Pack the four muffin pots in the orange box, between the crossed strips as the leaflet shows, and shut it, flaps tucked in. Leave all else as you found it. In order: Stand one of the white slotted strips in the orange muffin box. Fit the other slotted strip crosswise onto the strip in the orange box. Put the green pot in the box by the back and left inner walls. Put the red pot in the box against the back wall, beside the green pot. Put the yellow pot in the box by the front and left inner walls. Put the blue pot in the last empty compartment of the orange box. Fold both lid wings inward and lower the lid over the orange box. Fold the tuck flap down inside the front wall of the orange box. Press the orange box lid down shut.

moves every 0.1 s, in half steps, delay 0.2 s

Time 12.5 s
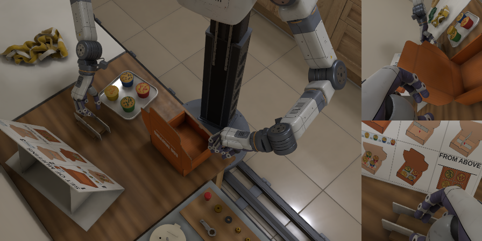C558 R421823460531591471433500426024t515527624i524566625m506567625r490540567l478539560e411738562 L534790398456589485580530448024t515473625i524434625m506434625r490460566l478461560e621764453

R510534486
R515544484t500501500i500499500m500499500
R513540485t500507498i499498500m500498499r500500499l500500499
R514536489t500501500i500499500m500499500l501500500
R511530491t500506499i500498500m500497500l500500499
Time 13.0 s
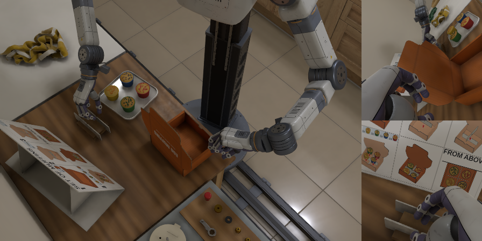C558 R423829458531591471433500426018t515530624i524564625m506563625r490540567l478539560e413743560 L534790398457589485580530448024t515473625i524434625m506434625r490460566l478461560e621764453

R507518496t501510497i500496499m500495499r500500497l500500497
R502508499t500498500i500500501m500500501r500500501l500500501
Ri500501501m500502501r500500501l500500501
hold
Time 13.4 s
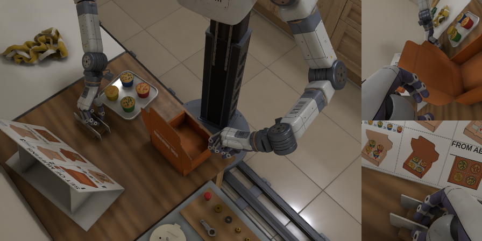C558 R425835456531591471433500426009t515537623i524561625m506560625r490540565l478539558e417748558 L534790398456589485580530448024t515473625i524434625m506434625r490460566l478461560e621764453

hold
Rt500499501
hold
hold
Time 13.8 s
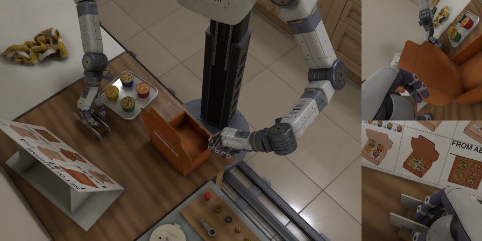C558 R425835456531591471433500426015t515532624i524562626m506562626r490540566l478539559e417748558 L534790398456589485580530448024t515473625i524434625m506434625r490460566l478461560e621764453

hold
hold
hold
Rt500506500i500494500m500494500
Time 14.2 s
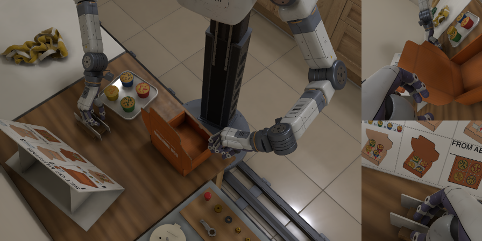C558 R425835456531591471433500426016t515532625i524562626m506562626r490540566l478539559e417748558 L534790398456589485580530448024t515473625i524434625m506434625r490460566l478461560e621764453

hold
Rt500506500i500493500m500494500
Rt500506500i500493500m500494500
Rt500505500i500494500m500494500
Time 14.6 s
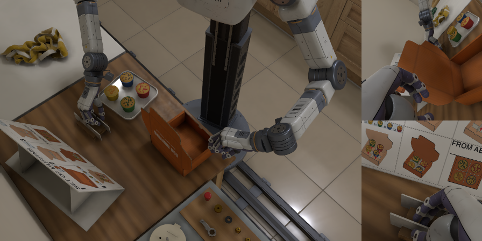C558 R425835456531591471433500426008t515536625i524558626m506558626r490540566l478539559e417748558 L534790398456589485580530448024t515473625i524434625m506434625r490460566l478461560e621764453

Rt500502499i500497499m500499499
Rt500506497i499497498m500498498r500500499
Rt501511495i498496497m500497497r500500497l501500497
R500490500t502515495i499497498m500496498
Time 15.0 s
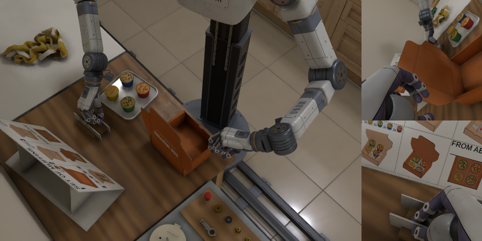C558 R425835456531591471433500426000t515538625i524553627m506554626r490540566l478539559e417748558 L534790398456589485580530448024t515473625i524434625m506434625r490460566l478461560e621764453

R500468500t502513495r500500497
R500448500t501512496i499494498m499495498r500500497l501501498
R504438501i498493497m499494497l501501498
R521438506r500500497l500500498e480464513
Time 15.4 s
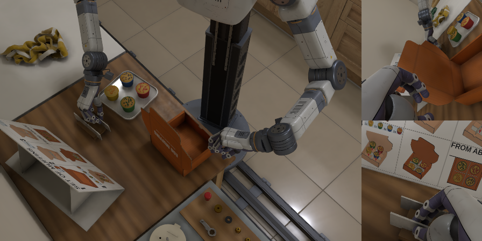C558 R425832456531591471433500426000t515540624i524554626m506554625r490540563l479539557e416747559 L534790398456589485580530448024t515473625i524434625m506434625r490460566l478461560e621764453

R552448515500502500500r500500497l500500498
R581460524
R602472530500504500500r500501498l500501498
R610480530499504502500
